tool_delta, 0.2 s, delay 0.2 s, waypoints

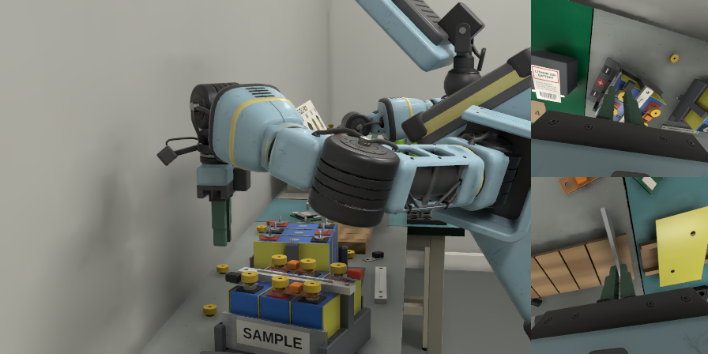R 235 439 1940, 0 100 0, 22 0 98, 5. L -74 308 1136, 0 100 0, 19 0 98, 16. Base. Camera 511, 0 18 98, 100 2 0

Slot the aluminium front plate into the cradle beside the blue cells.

R500500493500501499495 L500500500499501500500 B500500500
